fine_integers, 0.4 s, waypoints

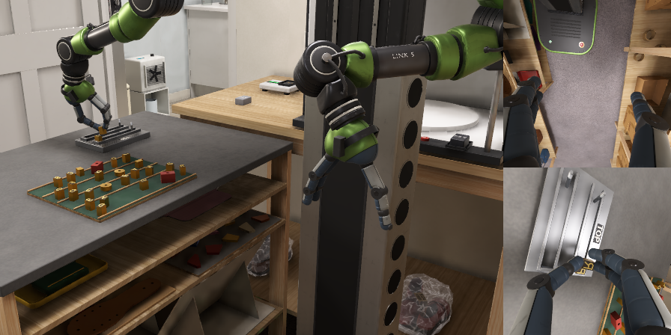R 105 -738 71, -39 26 -88, -44 79 42, 10, tips 0 -14 145, 12 10 145, -12 16 147. L 224 189 139, 0 0 -100, 0 100 0, 126, tips 0 75 145, 12 -74 147, -12 -74 147. Base. Camera 955 643 533, -69 -63 -36, -68 74 0
10483,-73766,7054,7683,-26701,-5226,952,0,-1375,14518,1152,1020,14543,-1152,1555,14673,22373,18880,13866,68,31405,-27,12610,0,7517,14544,1152,-7409,14653,-1152,-7409,14653,0,0,0

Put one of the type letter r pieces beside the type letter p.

10510,-73920,5643,7735,-26708,-5272,0,0,-1142,14377,1152,1002,14541,-1152,984,14482,22374,18849,13870,69,31404,-41,12610,0,7520,14542,1151,-7410,14652,-1152,-7410,14652,2,6,0
